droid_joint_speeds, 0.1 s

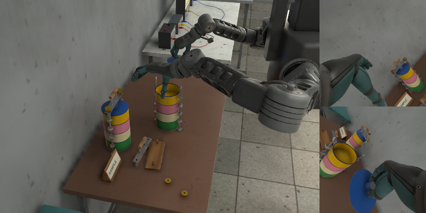R joints -12 55 19 133 47 -74 -4, 457 -389 320, 20 -28 -94, 91 42 7, 20, tips 15 28 124, 23 63 125, 6 64 125, -10 43 56. L joints 131 60 -123 127 -128 43 -117, 550 158 475, 41 -8 -91, -82 40 -41, 96, tips 15 12 123, 21 -106 124, 4 -106 125, -13 -107 122. Torso joints 409. Base. Camera 430 1193 1125, 7 -81 -58, -100 -8 -1

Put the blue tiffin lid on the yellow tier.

[1.17, 0.35, -1.14, -0.16, 0.36, 0.10, -0.08, 0.94, 0.000, 0.000, 0.000, 0.000, 0.000, 0.000, 0.000, 0.000, 0.000, 0.000, 0.000, 0.000, 0.00, 0.00, 0.00, 0.00, 0.00, 0.00, -0.01, 0.00, 0.000, 0.000, 0.000, 0.000, 0.000, 0.000, 0.000, 0.000, 0.000, 0.000, 0.000, 0.000, 0.000, 0.000, 0.000, 0.00]
